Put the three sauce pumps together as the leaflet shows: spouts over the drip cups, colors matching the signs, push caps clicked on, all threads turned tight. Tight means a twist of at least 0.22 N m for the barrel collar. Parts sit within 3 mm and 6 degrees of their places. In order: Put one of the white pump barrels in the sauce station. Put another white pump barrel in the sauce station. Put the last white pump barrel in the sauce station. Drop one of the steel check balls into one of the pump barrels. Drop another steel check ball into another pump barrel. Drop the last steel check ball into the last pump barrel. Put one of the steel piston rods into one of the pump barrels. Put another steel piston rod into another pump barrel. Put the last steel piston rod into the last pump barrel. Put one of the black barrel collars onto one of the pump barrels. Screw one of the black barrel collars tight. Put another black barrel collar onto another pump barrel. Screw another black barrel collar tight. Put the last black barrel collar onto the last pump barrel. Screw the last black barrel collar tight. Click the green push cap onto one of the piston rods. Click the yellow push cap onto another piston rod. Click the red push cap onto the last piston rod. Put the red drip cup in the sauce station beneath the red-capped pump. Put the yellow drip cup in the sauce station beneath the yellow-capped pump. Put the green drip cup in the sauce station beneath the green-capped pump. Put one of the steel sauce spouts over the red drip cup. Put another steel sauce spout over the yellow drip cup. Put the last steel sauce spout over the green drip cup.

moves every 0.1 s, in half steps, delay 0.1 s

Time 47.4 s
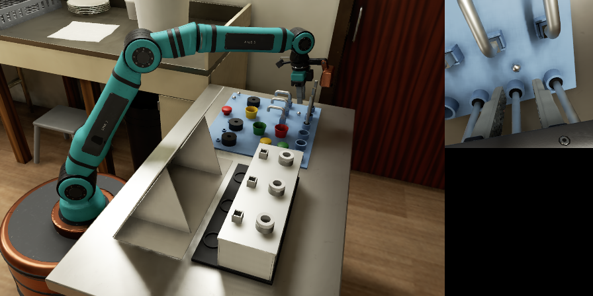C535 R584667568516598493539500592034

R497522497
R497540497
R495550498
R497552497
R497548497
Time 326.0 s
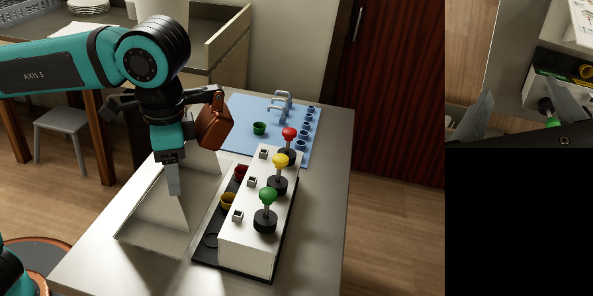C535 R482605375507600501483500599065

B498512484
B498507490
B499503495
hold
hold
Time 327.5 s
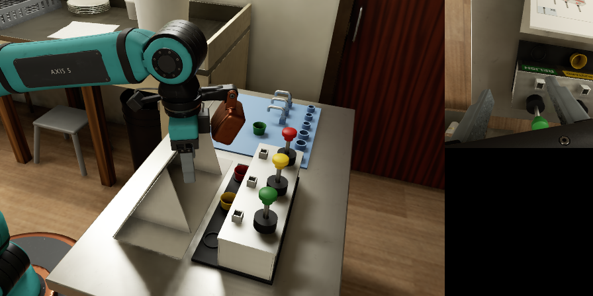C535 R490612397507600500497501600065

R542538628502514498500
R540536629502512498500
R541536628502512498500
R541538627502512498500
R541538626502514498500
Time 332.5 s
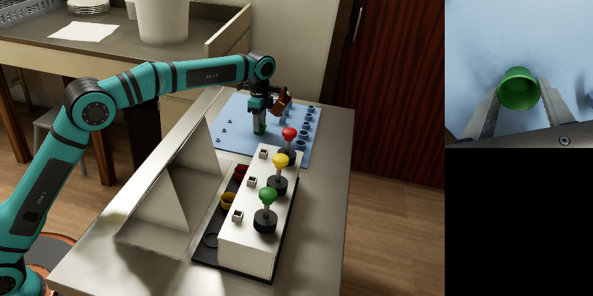C535 R541676535509599495544500590048

R477404453501492502500
R466394430502490504500
R459394413502488504500
R457400403502486504500
R452406399502484504500
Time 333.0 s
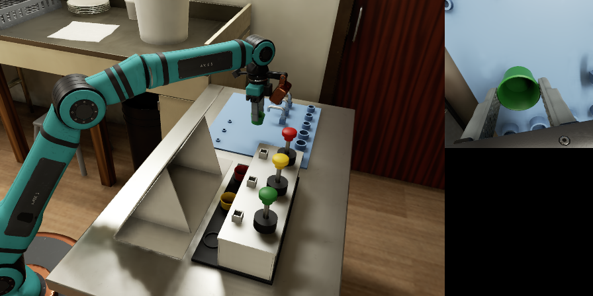C535 R535655520508600497537500593048

R452408396501484504500
R450410395501484504500
R450412392499484503500
R449414392499484503500
R449416390501484502500
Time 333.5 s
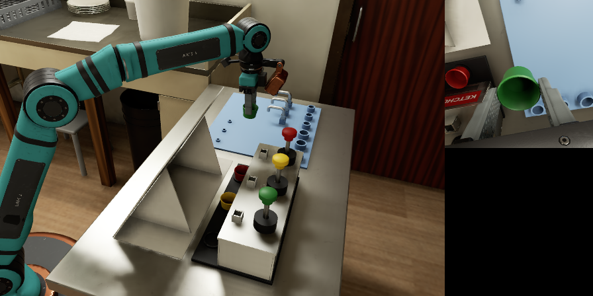C535 R526638500506600499527500596048

R448418390501484502500
R449420389500484502500
R447422389498484500500
R446424386498484500500
R443428386498484500500
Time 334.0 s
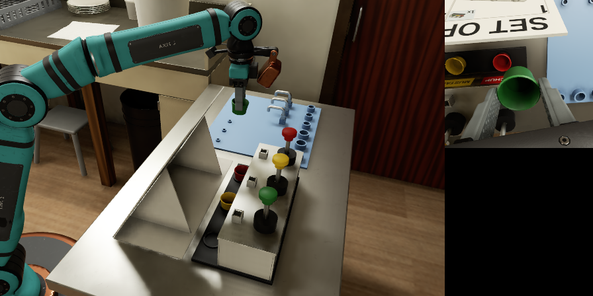C535 R516621476505600500515500599048

R437432386500486500500
R432438387500486500500
R423446389500486498500
R415454390498486498500
R410466391498486498500
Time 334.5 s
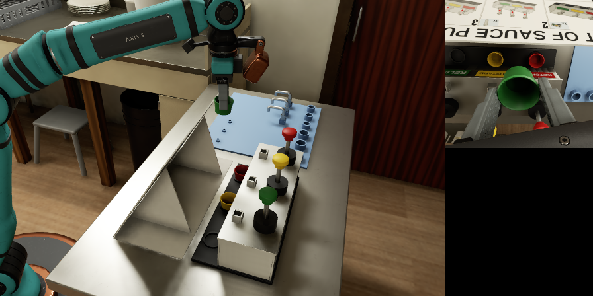C535 R502609452505600501504499600048

R406474393498486498500
R403484393500486498500
R401490393500486498500
R401494393500486498500
R403500393498486498500
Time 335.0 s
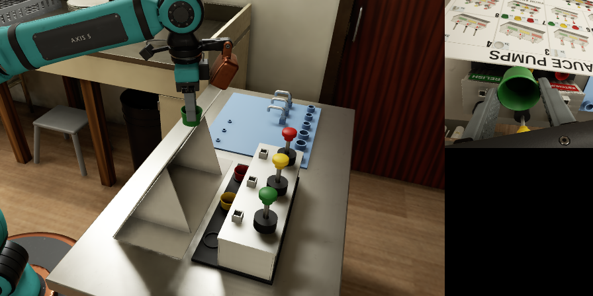C535 R483605429507600501494499600048

R406506391498486498500
R406512389498488498500
R410518387498488498500
R414524388498488498500
R418528388498488498500
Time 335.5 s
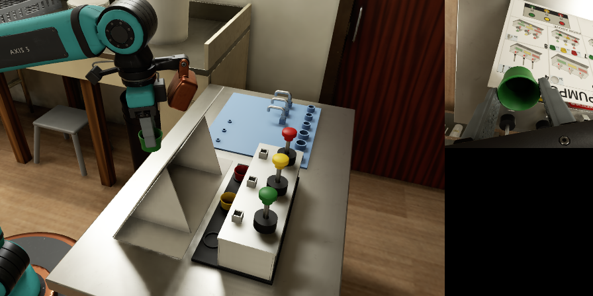C535 R463607406509600502484499599048

R423530393498488498500
R437526413498490498500
R456520436
R475510464
R490504483500498500500
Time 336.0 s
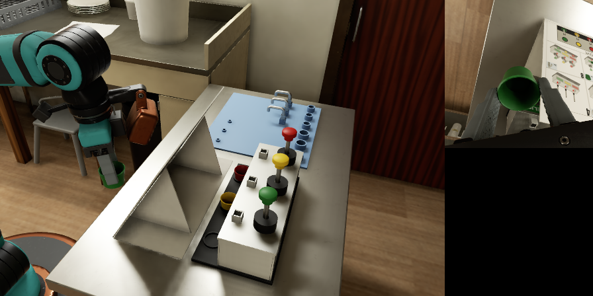C535 R450613387510599503477500597048

hold
hold
hold
hold
B500498503
B501494508
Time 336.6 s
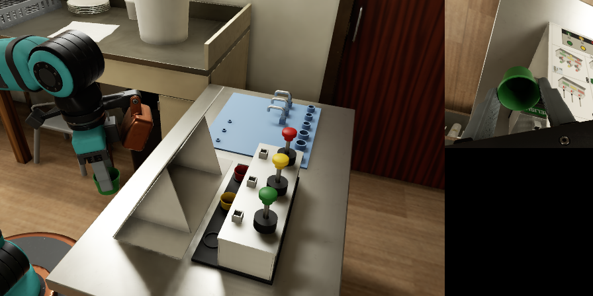C535 R450614386510599503476500597048

B502490514
B503486521
B504482527
B504478532
B505475537
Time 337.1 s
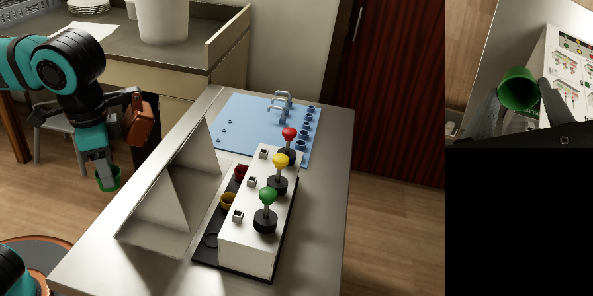C535 R449613388510599503469500595048

B506471543
B508467549
B508464554
B509461558
B510458562
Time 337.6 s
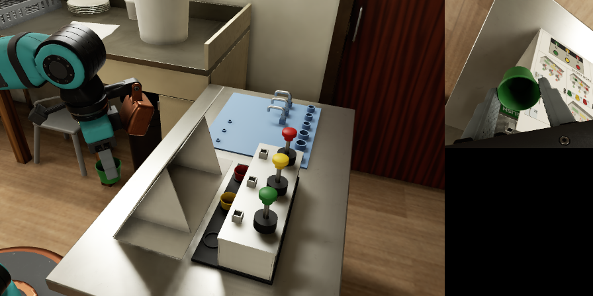C535 R448614395509599505453500588048

B511456567
B512453571
B512451574
B512449576
B513447579
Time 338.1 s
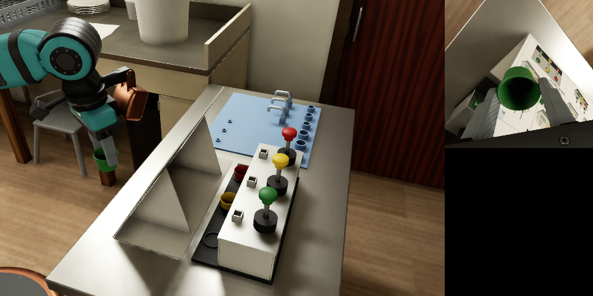C535 R444613405507599507431500573048

B514445582
B515444584
B515444584
B515443585
B515443586
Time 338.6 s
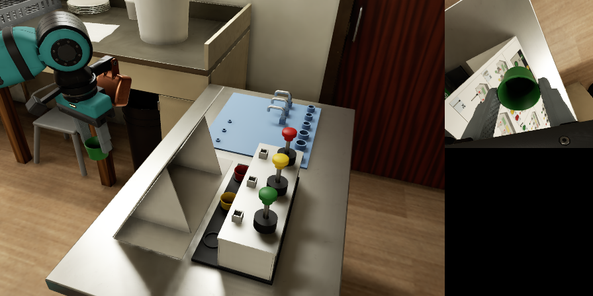C535 R436613414505599509412500548048

B515442587
B514443586
B514443585
B514444584
B514445582
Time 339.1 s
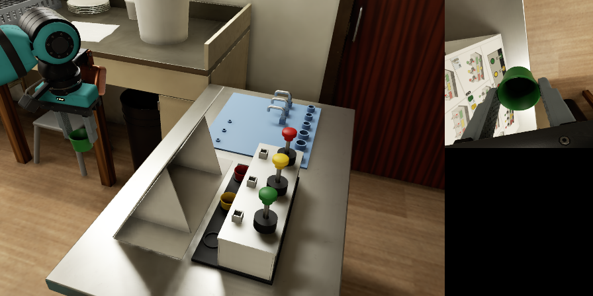C535 R425613420502599510402500518048

R498498498 B514447580
B514448578
B513450575
B511452571
B511455568
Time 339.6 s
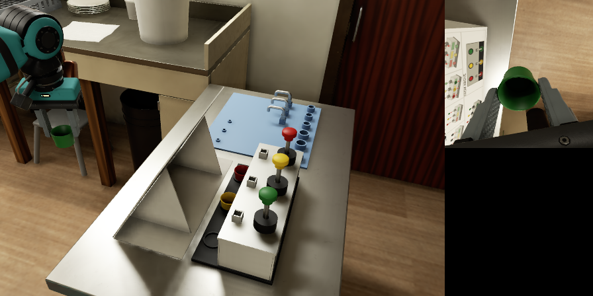C535 R414613423498599510401500489048

B510458564
B509460560
B508463555
B508466550
B507470545
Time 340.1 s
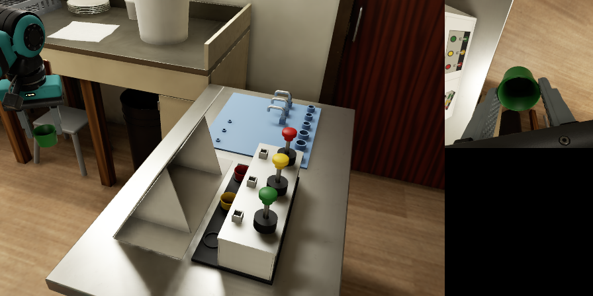C535 R405613422496599510406500466048

B506473540
B505477534
B504481528
B503485523
B502489517
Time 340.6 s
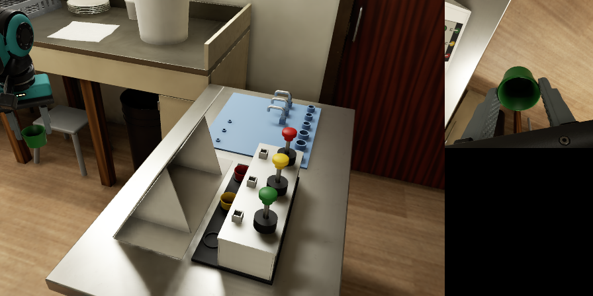C535 R400613422495599509411500454048

B501493511
hold
hold
hold
R515498490502496501500
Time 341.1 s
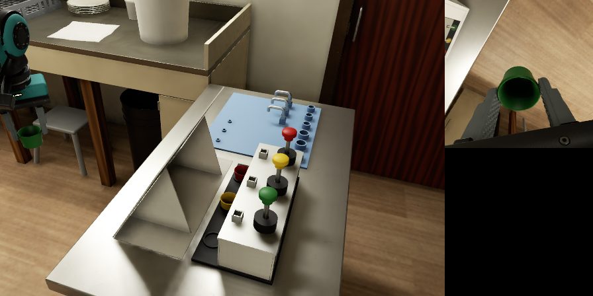C535 R399613421495599509412500452048

R534496480502492501500
R565494461505486503500
R591494446507480504500
R610492433507476504500
R618494431508474503500
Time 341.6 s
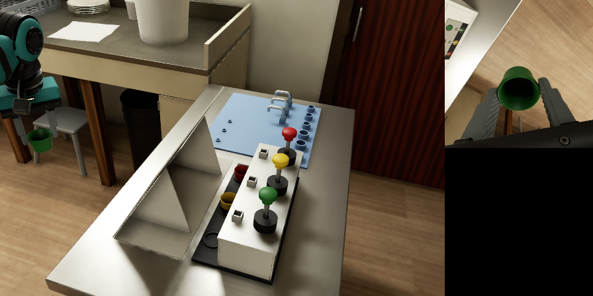C535 R413613414491599512418499443048

R623494429508474503500
R622494429508474503500
R622494427506474505500
R623496430504474504500
R625496431504474504500
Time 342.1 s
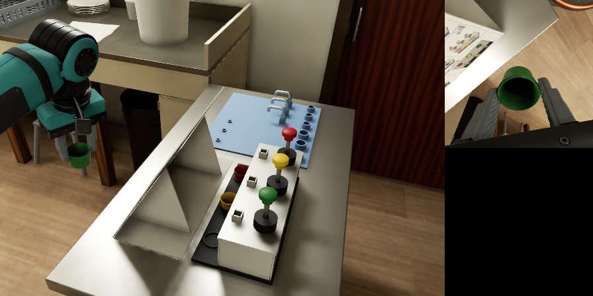C535 R438612399484597515431500428048

R624498433506474506500
R627504438505474506500
R630512447504474507500
R632526465503474508500
R630538487503474508500
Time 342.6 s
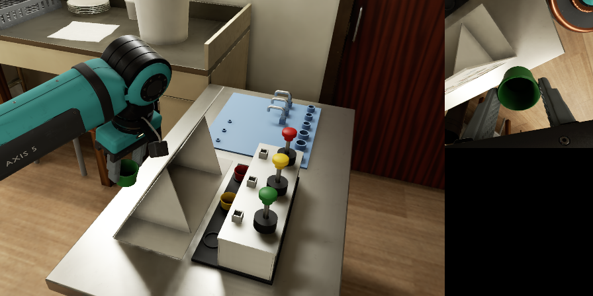C535 R463613388477596516444500417048

R620552513503474508500
R609566535504476507500
R596580550505480509500
R579596555504484509500
R557610547504490509500
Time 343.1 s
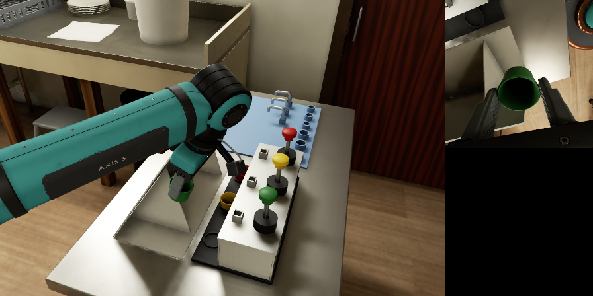C535 R489628394467593514460500408048

R537622536503496507500
R522630526503502503500
R514634523500506494500
R516632528491512478500
R523622534484514463500
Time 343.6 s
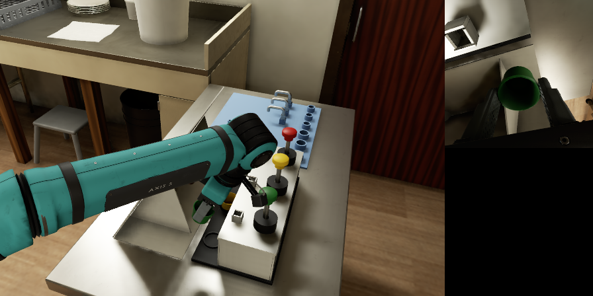C535 R495653401465593515460500408048

R528596533481506458500
R531566527484496461500
R522534518490492474500
R511514508
hold
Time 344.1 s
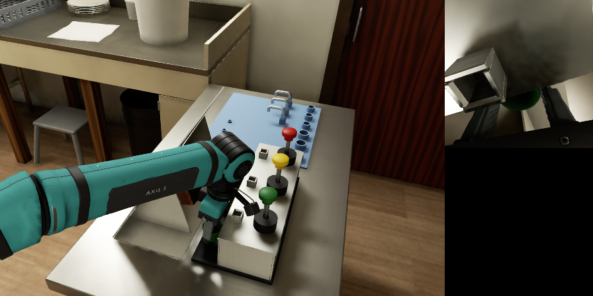C535 R500671406489599505459500409048

hold
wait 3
R496498502
hold
hold
R496498500
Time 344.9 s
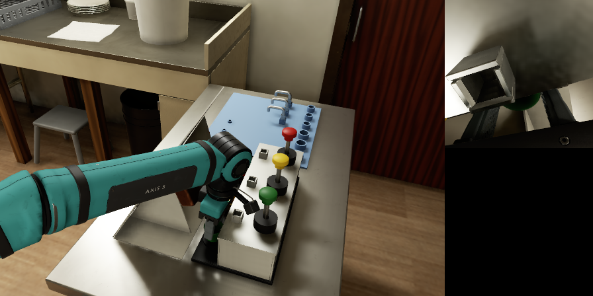C535 R500671407490599504459500409048

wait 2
R497496499
R499500498
R499508498
R499516498
R497518499
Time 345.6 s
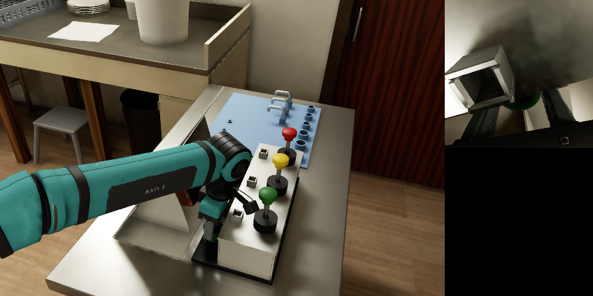C535 R500672407490599504459500409048

R497518499
R497514499
R499510498
hold
hold
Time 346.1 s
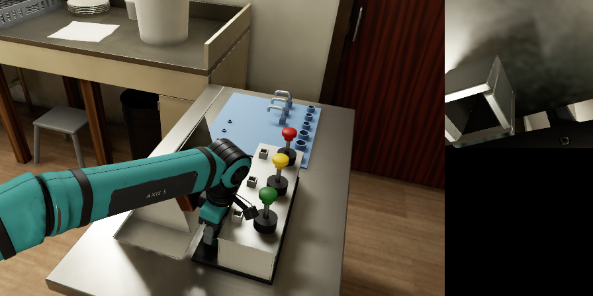C535 R500676407490599504459500409048

R497498499
hold
hold
R497498499500500500517
hold
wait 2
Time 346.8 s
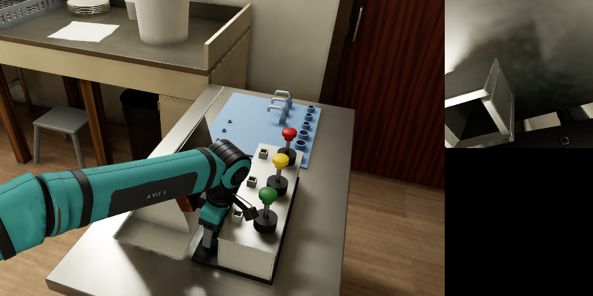C535 R500676407490599504459500409065

R497492499
R497480499
R495468498501502502500
R489460496502506505500
R482454488507508515500
R473448479512506525500
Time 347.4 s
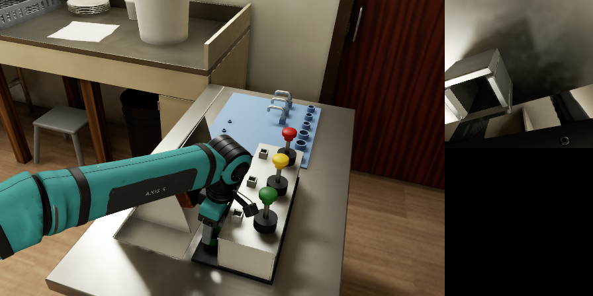C535 R499671406488599505458500409065

R469432473515500532500
R469412468518492536500
R476392469516488532500
R484374475510488522500
R488364483503490507469
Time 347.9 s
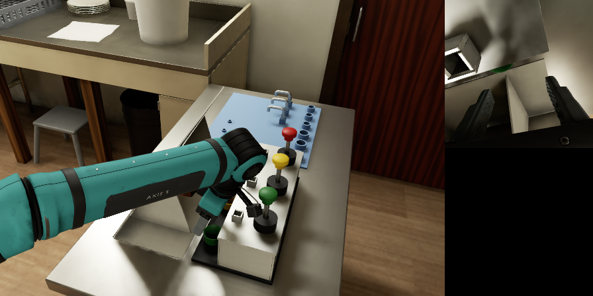C535 R494654401466593515460500408065

R489360494498490496500
R487362510495484487500
R486370529492478480500
R483382547491470476500
R483394558492466471500
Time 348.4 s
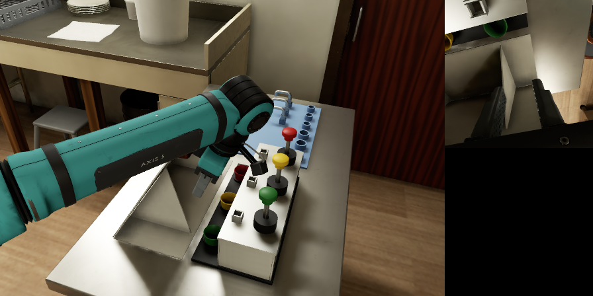C535 R492624403472596508473500404034

R482404563493464469500
R484412563495464468500
R485426557497468472500
R487444544499476478500
R492464529499484486500
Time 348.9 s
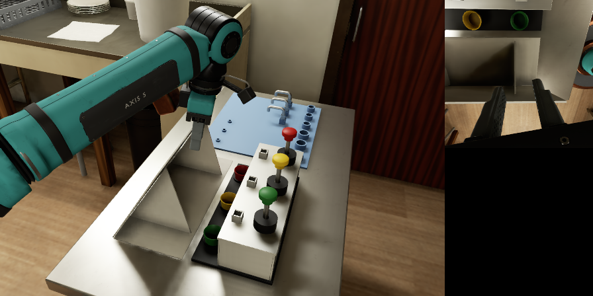C535 R490608415490599500495500400034

R494480514500492492500
hold
hold
hold
hold
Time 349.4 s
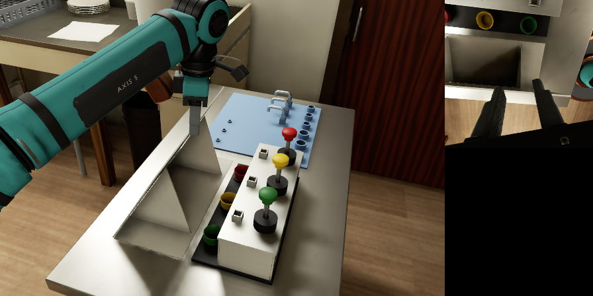C535 R489605418495600500500500400034

B500503497
B499508490
B497515482
B496522475
B496529468
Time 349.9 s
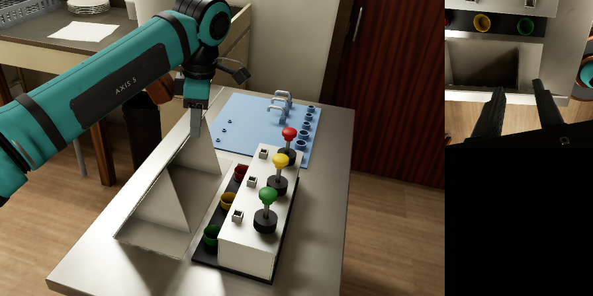C535 R490605414495600500495500400034

B495534461
B494540454
B494545447
B494550442
B493555437
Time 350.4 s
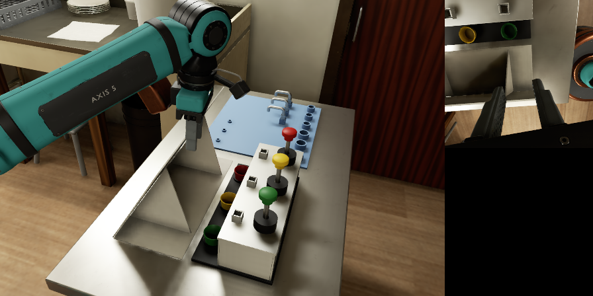C535 R489605401495600501478500403034

B493559432
B493563427
B493566424
B493569421
B493571419
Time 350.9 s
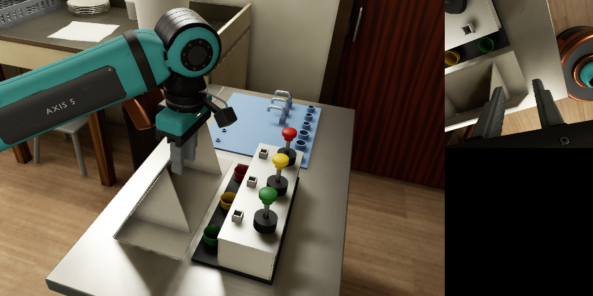C535 R483605380495600503449500414034

B492572417
B492573416
B493573415
B493573415
B493572416
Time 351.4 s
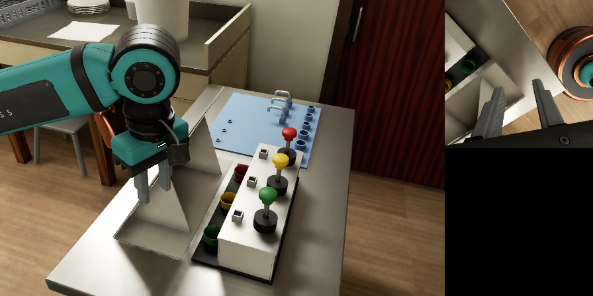C535 R472605363496600504427500432034

B493571418
B493569421
B492566424
B493563427
B493560431
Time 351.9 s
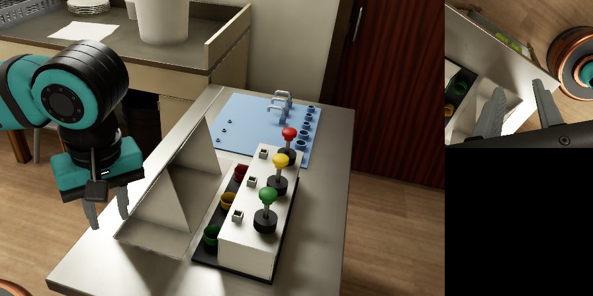C535 R456605349498600505410500456034

B493556436
B494551442
B494546447
B495540453
B495534459
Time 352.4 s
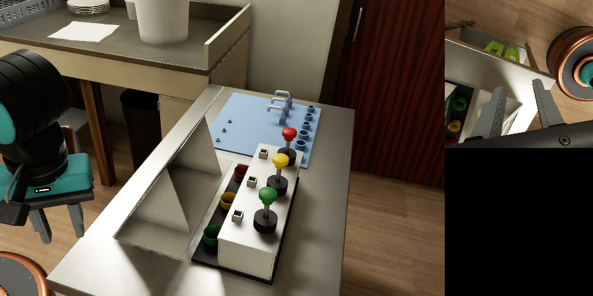C535 R443605342499600505403500476034

B496529466
B496523474
B497516481
B498510489
hold
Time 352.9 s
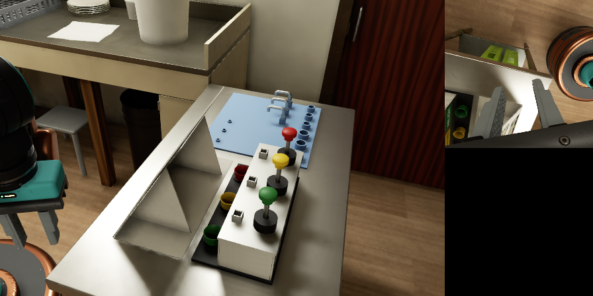C535 R437605340499600505401500485034

B502504502
B506509506
B509516510
B513523514
B516530518
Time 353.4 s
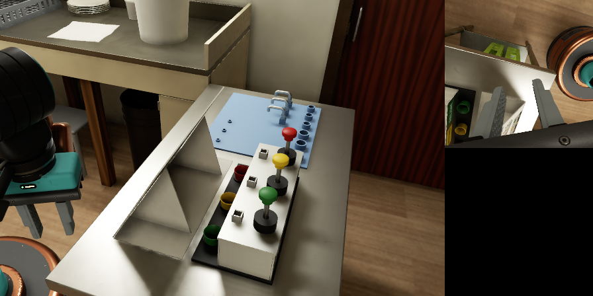C535 R444605349499600505402500482034

B519535522
B521540526
B523546529
B526551531
B528555534
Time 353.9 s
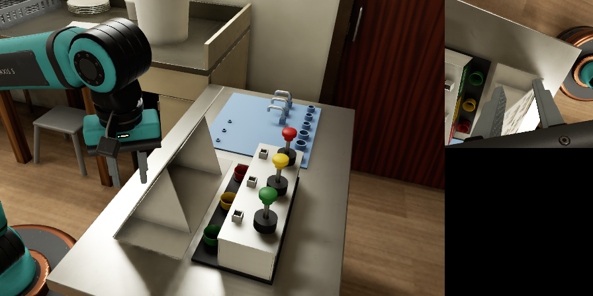C535 R469605383499600505404500473034

B529558536
B531560538
B532562539
B532564540
B532565541
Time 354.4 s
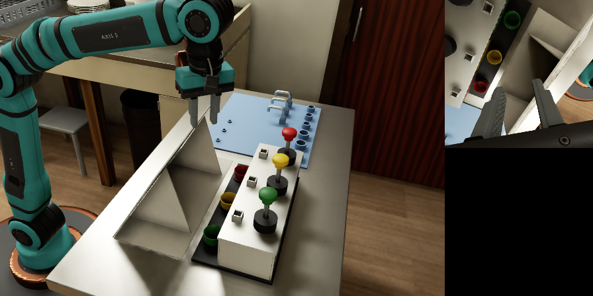C535 R500605434498600505409500459034

B533565541
B533564540
B532563539
B531561538
B529558536
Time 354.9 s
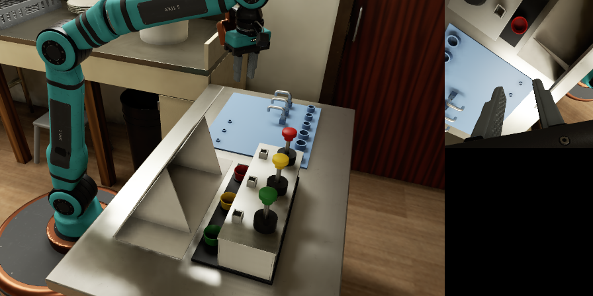C535 R523605493497600504416500446034

B527554533
B526550531
B524545529
B521540526
B518535522
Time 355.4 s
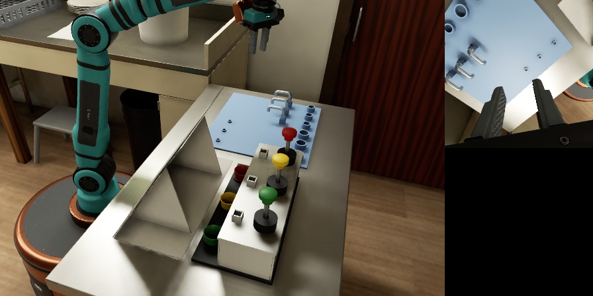C535 R534605540497600504423500437034

B515529518
B512522514
B509516510
B505510506
hold
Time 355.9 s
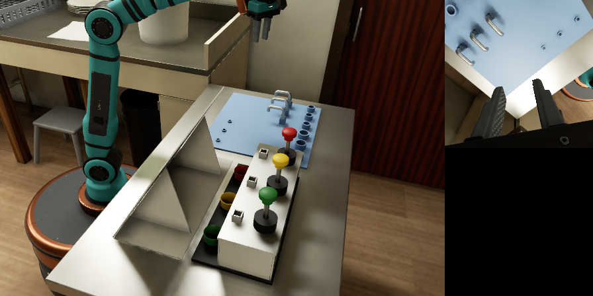C535 R537605560496600504426500433034

hold
hold
hold
hold
hold
R504510498500496500500
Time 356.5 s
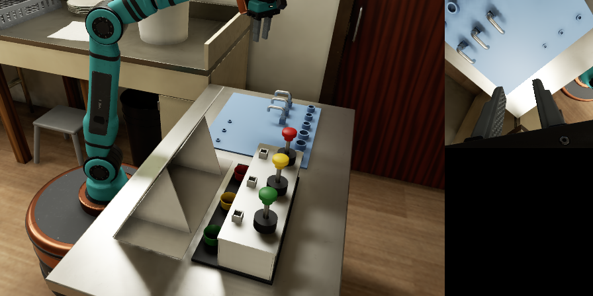C535 R537605560496600504426500433034

R514528496499490499500
R532558491499482499500
R546584489499476499500
R557604486499470499500
R561612484497468497500
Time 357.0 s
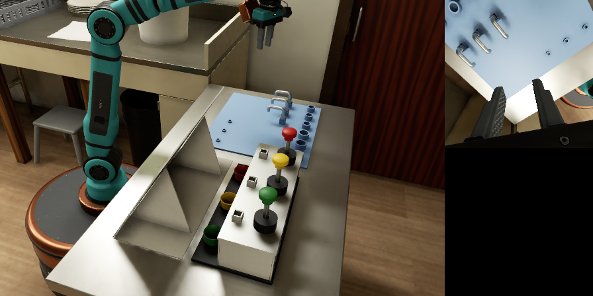C535 R543615558496600503433500426034

R561614482499466496500
R561614484498466494500
R559616483498466497500
R559618485498468497500
R552616487498472497500
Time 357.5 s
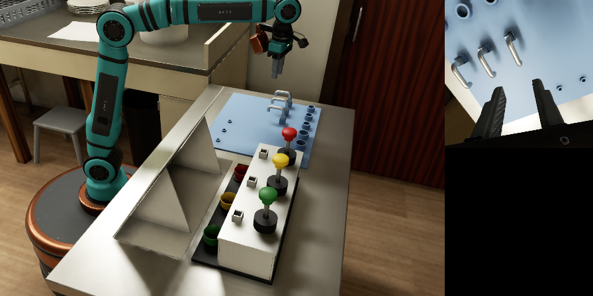C535 R557640555498600501454500411034

R544612490498476496500
R530590493498482496500
R517566495
R506536500
hold
